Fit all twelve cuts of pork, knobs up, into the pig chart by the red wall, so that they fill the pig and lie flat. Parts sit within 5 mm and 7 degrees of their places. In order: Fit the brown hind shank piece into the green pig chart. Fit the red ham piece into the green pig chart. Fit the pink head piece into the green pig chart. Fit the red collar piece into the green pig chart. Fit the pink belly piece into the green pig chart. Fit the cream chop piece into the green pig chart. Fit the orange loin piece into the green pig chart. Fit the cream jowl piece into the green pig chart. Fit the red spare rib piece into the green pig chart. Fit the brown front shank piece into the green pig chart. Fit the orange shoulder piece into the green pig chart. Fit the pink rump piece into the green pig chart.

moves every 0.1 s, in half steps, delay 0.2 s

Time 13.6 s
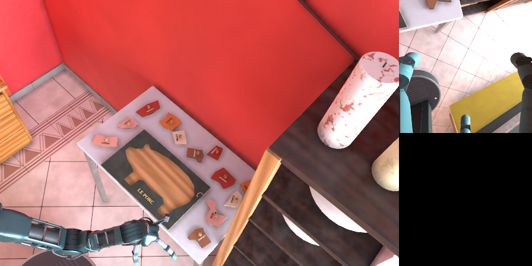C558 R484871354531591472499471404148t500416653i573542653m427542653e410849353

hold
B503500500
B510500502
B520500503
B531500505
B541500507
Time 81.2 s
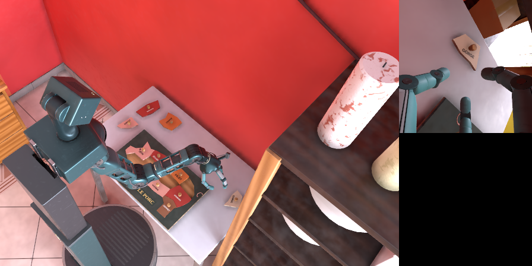C558 R553911439544575450458468415057t500463652i532518652m468519652e460878432

R554502482502528501500
R537500488502518501500
R520500493502512501500
R508500497
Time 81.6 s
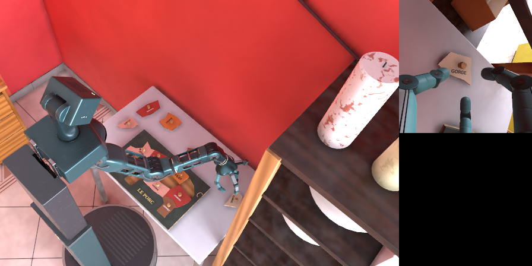C558 R566912435530576442440468426057t500463652i532518652m468519652e477867436

R503500499
hold
hold
hold
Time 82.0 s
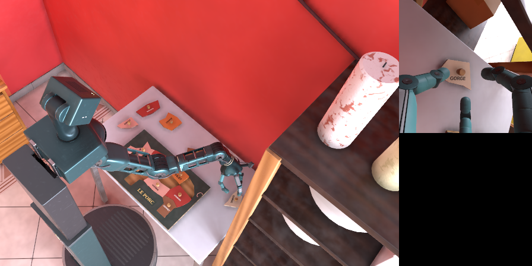C558 R570912434525577441435468431057t500463652i532518652m468519652e481864437

R508518484t500503500i498499500m502499500
R515534467t500508500i493496500m507496500
R514540463t500512500i490494500m510494500
R513536473t500512500i490494500m510494500
R508526486t500512500i490494500m510494500
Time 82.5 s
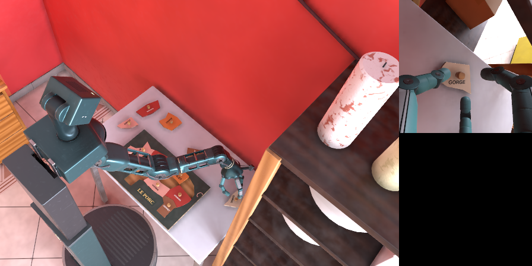C558 R571916430525577441435468431052t500466652i530517652m470518652e482863435

R502518494t500511500i490494500m510494500
R500510500t500505500i496497500m508495500
R500506500t500504500i495497500m504497500
Rt500502499i498499499m502499499
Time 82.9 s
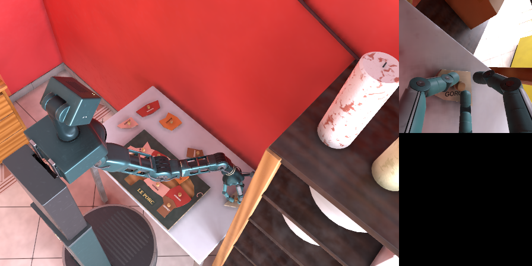C558 R573922426525577441435468431024t500481653i518510653m482511652e483862433

Rt500507497i493496496m506496496
Rt500510495i489494493m511493493
Rt500511495i489494494m513493493
R499496502
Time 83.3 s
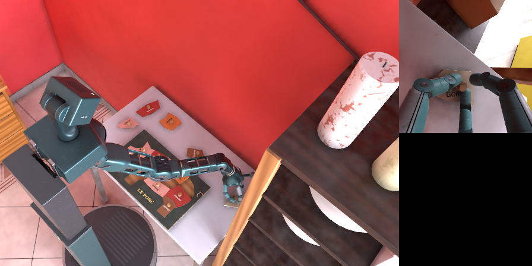C558 R573922426525577441435468431016t500484652i513508651m485509652e483862433

R495480502
R492462505500498500500i498499499
R479454511500496500500m512492493
R466454521500494500500t500508496i500500501m510493495
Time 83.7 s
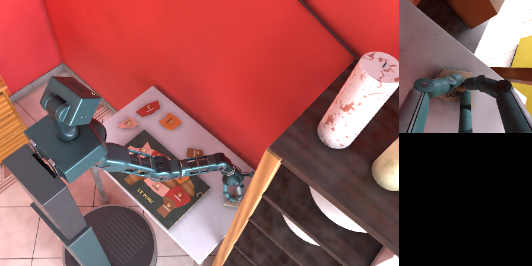C558 R573921426525577441435468431008t500485652i505503647m486508652e483863433

R445468531500490500500i501501501m509494495
R430480542498486499500i499500500m510493495
R416492547497482501500t500509496i498499499m511492494
R410496551499480502500t500510495i497498498m512492493
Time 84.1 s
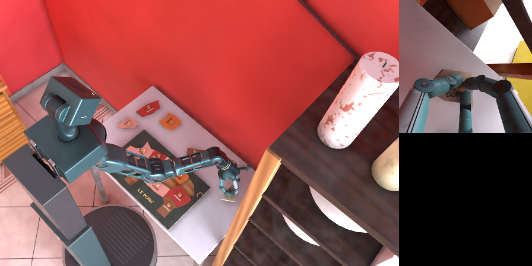C558 R566912431529577443439469427009t500485652i506503648m486508652e475869434

R407500552499480502500m512492493
R406500550500480500500m512492493
R405502547500478500500m512492493
R406502545500478500500m512491493
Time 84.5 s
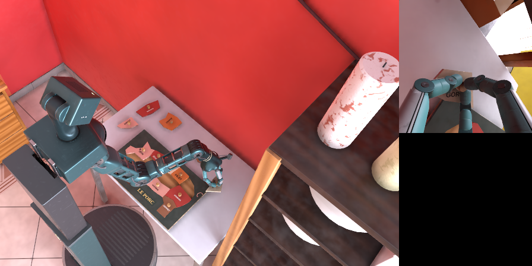C558 R547911442536577447450468419008t500485652i506503647m486508652e459878434

R404500545499476502500m512491493
R403500542499476502500m512491493
R403502540499474502500m511491493
R402502537500474500500m511491493
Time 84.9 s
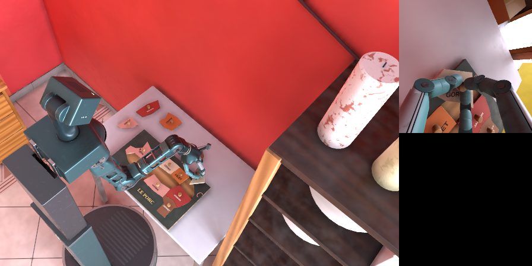C558 R527911452545576454465468412008t500485652i505503647m486508652e442884430

R402502533500472500500m511491493
R401502530499470502500m511491493
R399500528499470502500m511491493
R399500528500470500500m511491494
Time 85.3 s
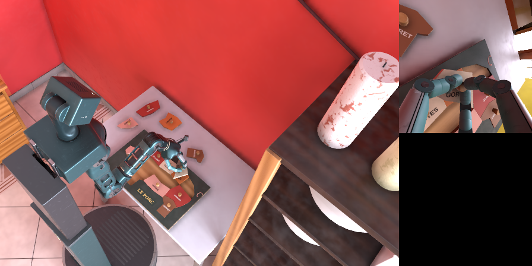C558 R506911460554576464483468407008t500485652i505503647m486508652e428886422

R398502525500468500500m511491494
R397502523499466502500m511491493
R397502523499466502500m511490493
R398502521501466503500m511490493
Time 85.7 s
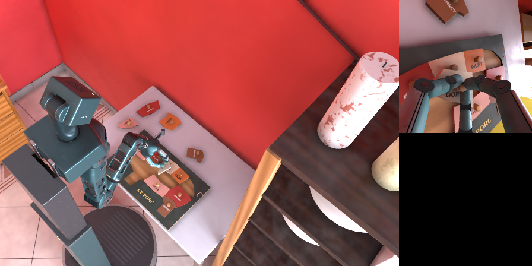C558 R484911467561576477505467406008t500485652i505503647m486508652e420885410

R407502518501470503500m511490493
R419506516499474502500t499510495m511490493
R439516513500480500500t499510495m511490493
R456524509500484500500t499510495m511490493
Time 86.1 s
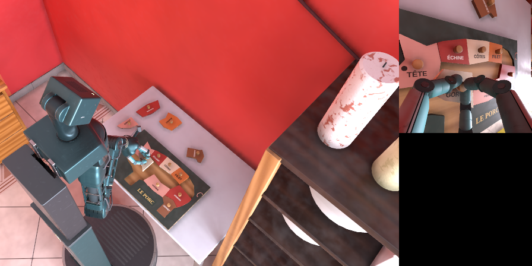C558 R463911471564576492528467410008t500485652i505503647m486508652e423883398

R474526505t499510495m511490493
R489522502499496502500t499510495m511490493
R496514500t499510495m511490493
Rt499510495m511490493
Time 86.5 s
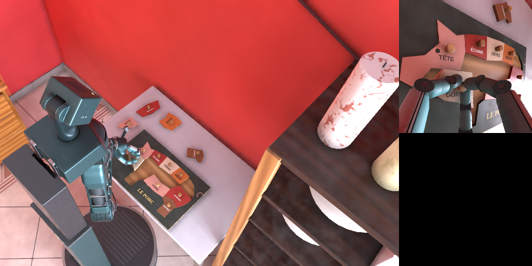C558 R453915474565576499538467414008t500485652i505503647m486508652e428882395

R500500500502500501500t499510495m511490493
Rt499510495m511489493
Rt499510495m511489493
Rt499510495m511489493
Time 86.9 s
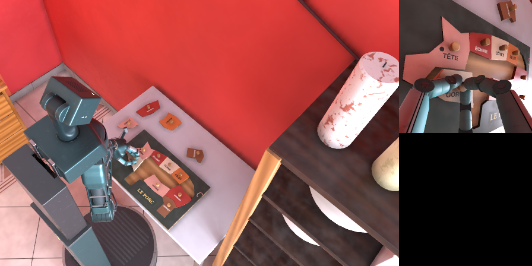C558 R452917474564577500539467414008t500485652i505503647m486508652e428882394

R499504502499496497500t499510495m510489493
R497508503500494496500t499510495m510489493
R497512503t499510495i498499499m511489493
R497512501t499510495m511489493
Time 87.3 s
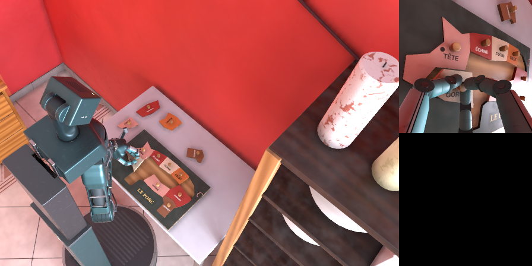C558 R452917474565576501540467415008t500485652i505503647m486508652e428882394

R495510507t499510495m511489493
R489508511t499510495m510489493
R492508510t499510495m510489493
R497508503t499510495m510489493
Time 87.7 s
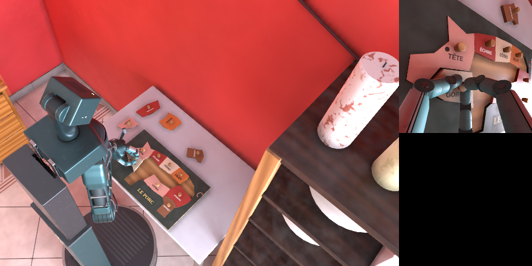C558 R451919475566575502541467415008t500485652i506503647m486508652e429882394

Rt499510495m510489493
Rt499510495m509489494
Rt499510496m510489494
R500502500500500500500t499510496m509489494
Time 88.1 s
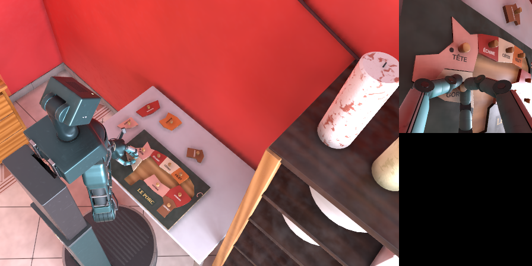C558 R451920476566575502541467415008t500486652i506503647m486508652e429882395

Rt499507496m507492495
Rt500502499i499500500m503497499
R500500500t500499500i501500500m499500500
R500498500t500499500i501501500
R500496500t500498499i502501500m498501499
R500486500t500498499i503502500
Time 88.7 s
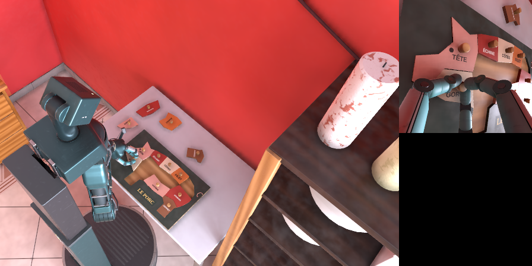C558 R451920476566575502541467415010t500484652i506503648m485509652e429882395

R500474504500498500500t500494500i507504502m495503500
R502466518500496500500t500488501i514508504m490506501
R504464534500492500500t500484501i519511504m486508501
R504474557500486500500t500486500i518511503m488507500
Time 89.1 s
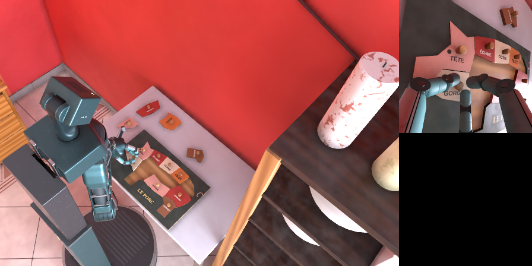C558 R451916476566575503542467415019t500480652i511506648m481511652e429882396

R506486579500480500500t500491500
R508494597500476500500i507504501
R509498606499474502500m499501500
R508500608499474502500
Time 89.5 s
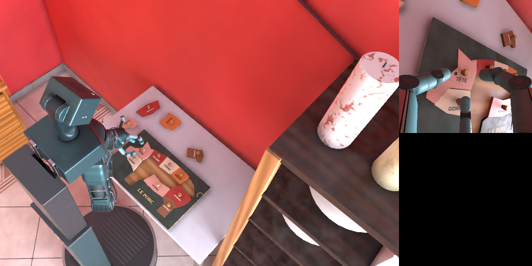C558 R452912490565575510551467421055t500464652i530517652m469518652e426885406

R508500608499474502500
R508500608502472501500
R510500609502472501500
R510500609501472503500
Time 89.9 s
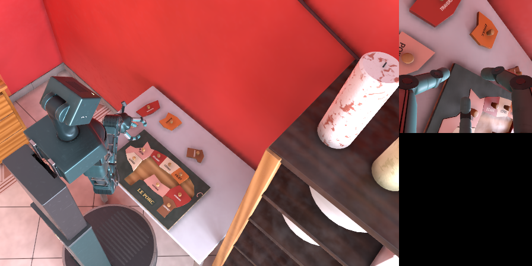C558 R454912514561576522566467432057t500463653i531518652m468519652e426886426

R509500606499474502500
R508500595499476502500
R506500579502480501500
R505500555502486501500
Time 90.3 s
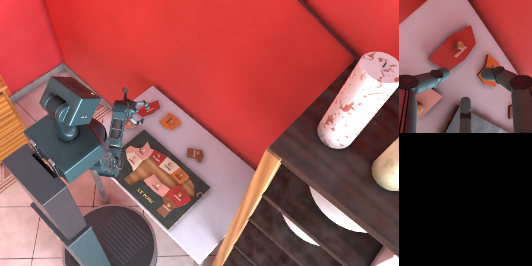C558 R456912537555576533578467446057t500463653i532518652m468519652e429882444

R502500533502490501500
R501500515
hold
hold
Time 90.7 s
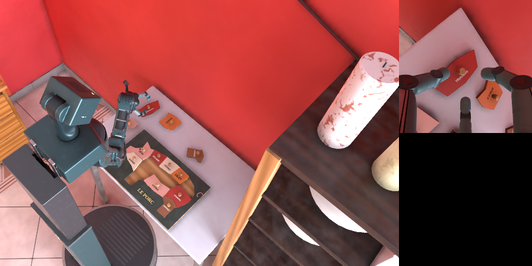C558 R457912548552576538582467454057t500463653i532518653m468519652e431878454

R515518510t500503500i498499500m502499501
R528536521t500509500i493496500m506496501
R531540525t500512500i490494500m510494500
R525536518t500512500i489494500m511494500
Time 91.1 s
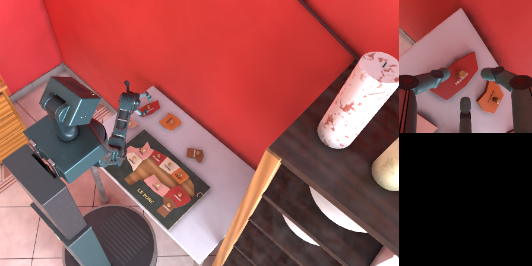C558 R459915550552576539583468454055t500464653i531518652m469518652e432878455

R514526509t500512500i489494500m511494500
R503518503t500511500i490494500m511494500
R500510500t500504499i495497498m505497498
R500506500t500502500i498499500m502499500
